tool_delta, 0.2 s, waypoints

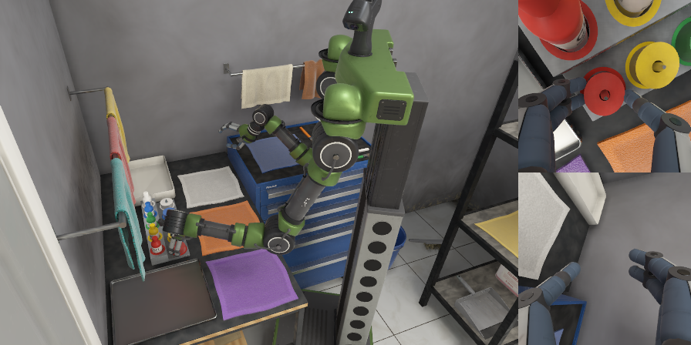R -148 873 1512, -86 37 35, -35 -93 14, 60, tips 0 -39 146, 12 38 147, -12 38 147. L -304 1069 1028, -21 97 12, 22 -8 97, 44, tips 0 31 146, 12 -30 147, -12 -30 146. Base. Camera 1104, 0 58 82, 100 0 0

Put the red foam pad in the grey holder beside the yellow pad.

R500500500500500500499t500500501i500500500m500500500 L500500500500500500505t500504500i500497500m500496500 B500500500
